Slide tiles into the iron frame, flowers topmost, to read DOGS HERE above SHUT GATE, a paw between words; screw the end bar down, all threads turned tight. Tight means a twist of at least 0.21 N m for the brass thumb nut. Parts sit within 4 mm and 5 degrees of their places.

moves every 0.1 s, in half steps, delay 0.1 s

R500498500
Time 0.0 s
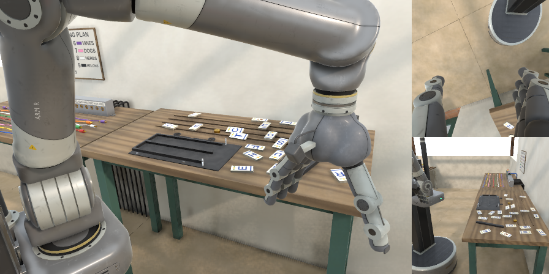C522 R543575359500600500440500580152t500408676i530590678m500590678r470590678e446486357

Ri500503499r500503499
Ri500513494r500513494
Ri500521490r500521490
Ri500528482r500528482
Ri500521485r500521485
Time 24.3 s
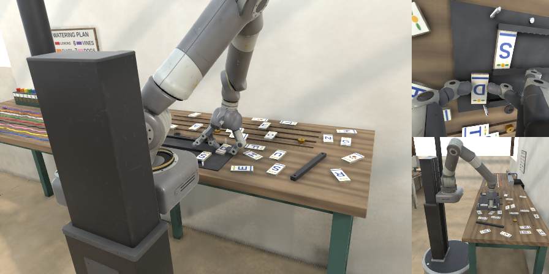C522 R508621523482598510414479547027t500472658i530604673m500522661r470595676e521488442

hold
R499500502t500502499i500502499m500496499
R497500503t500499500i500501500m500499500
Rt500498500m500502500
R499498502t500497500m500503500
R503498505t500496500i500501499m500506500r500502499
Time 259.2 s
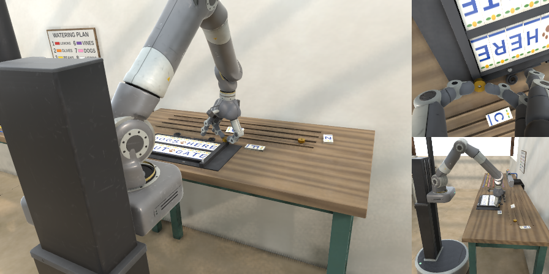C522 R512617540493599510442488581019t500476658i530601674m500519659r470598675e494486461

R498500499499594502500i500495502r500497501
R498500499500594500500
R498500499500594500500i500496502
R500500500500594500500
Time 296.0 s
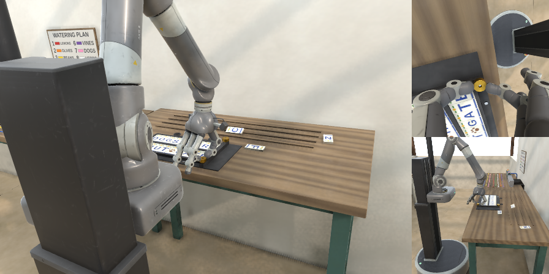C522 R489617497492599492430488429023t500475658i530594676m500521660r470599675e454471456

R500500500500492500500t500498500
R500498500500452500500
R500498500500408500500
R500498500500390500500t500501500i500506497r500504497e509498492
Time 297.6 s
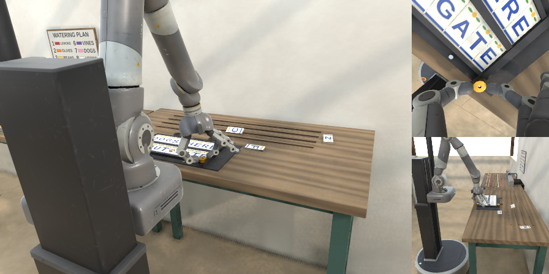C522 R490617497512599504593488535026t500474658i530623658m500524660r470619662e457467444

R500498500500426500500r500503497
R500498500500428500500
R500498500499428502500r500503498
R502498501499428502500
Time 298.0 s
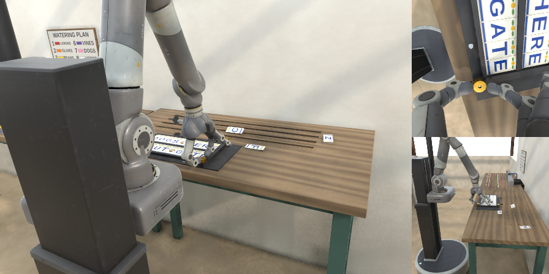C522 R490617497508599510559488580026t500474658i530623658m500524660r470618663e459466441

R502498501502426501500
R500498500502426501500r500504496
R500498500500428500500
R502498501499426502500
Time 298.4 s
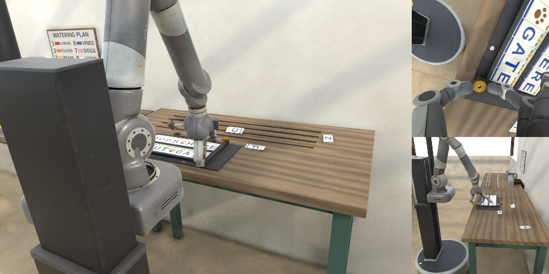C522 R489617497501599512506488599026t500474658i530623658m500524660r470621660e463466439

R502498501499424502500
R502500501500420500500
R498500499500414500500t500501500
R498498499500410500500
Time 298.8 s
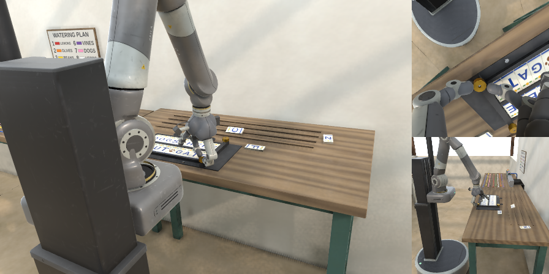C522 R489617497494599510448488585026t500474658i530623658m500524660r470623658e467467439

R500498500500406500500
R500498500499400502500
R500498500499396502500e541512504
R500498500500392500500
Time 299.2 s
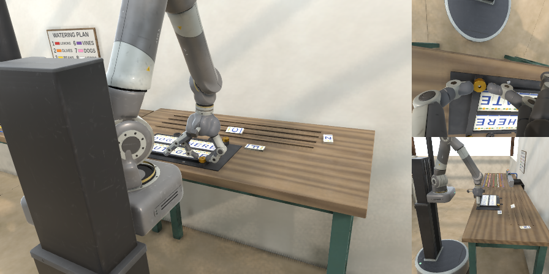C522 R489617497488599503404488527026t500474658i530623658m500524660r470623658e473469439

R500498500500388500500
R500498500500390500500
R500498500500424500500
R500498500500470500500
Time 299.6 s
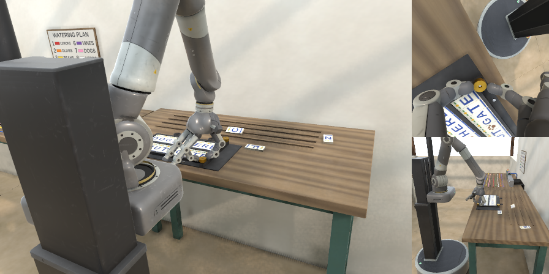C522 R489617497490599494415488448025t500475658i530623658m500524660r470623658e481471440

R500498500498494499500
hold
Rt500499500
Ri500501499m500499500r500501499
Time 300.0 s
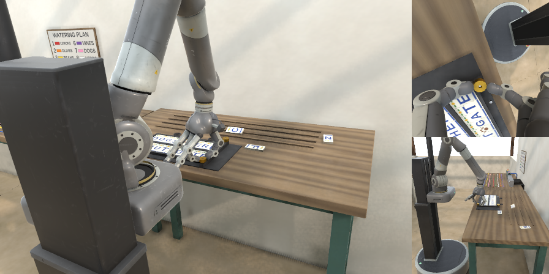C522 R489617497490599493419488443025t500475658i530623658m500524660r470623658e481472441

Rm500495500
hold
Rm500495500
Rt500502499m500498499
Rt500509496i500496504m500488493r500496503
Rt500516492i500493506m500478486r500494505
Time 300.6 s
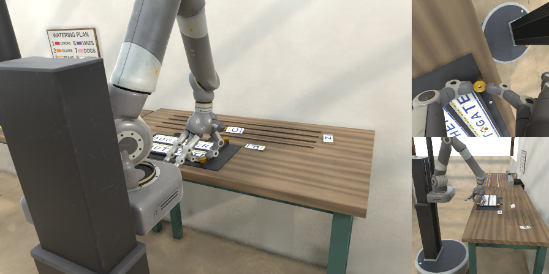C522 R489617497491599493419488443023t500474658i530624657m500520660r470624657e481472441

Rt500517491i500493506m500474484r500492506
R500498500500502500500i500492506r500492506
R500500500500534500500t500518490i500492506m500472483r500492506
R500500500500580500500t500519490i500492506r500492505
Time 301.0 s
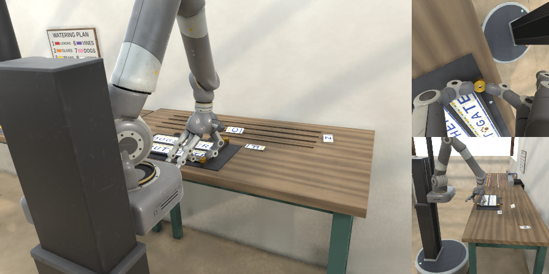C522 R489617497491599493419488443020t500476658i530617663m500519659r470617663e481472441

R500500500500608500500i500492505r500492505
R500502500500614500500i500492505r500492505
R499502502500610500500i500492505m500471482r500493504
R499502502500606500500i500492505r500494504
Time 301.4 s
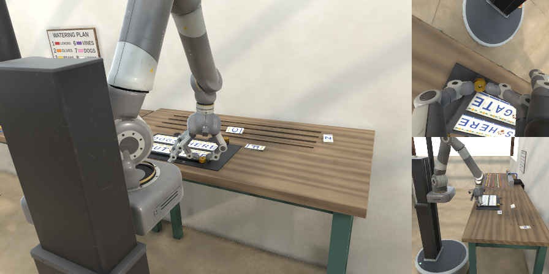C522 R489617497489599501401489512019t500477658i530607670m500520659r470608669e476470439

R499502502502600501500i500493504r500494504
R499500502502594501500
R500502503499590502500r500493504
R500502503499586502500
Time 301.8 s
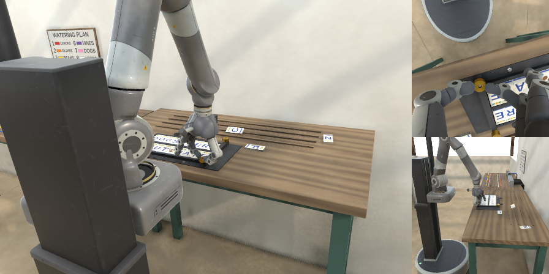C522 R489617497493599510438488578019t500477658i530599675m500519660r470601673e469467438

R502502501500580500500i500498501r500495502
R502502501500576500500
R502502501500576500500
R502502501500574500500
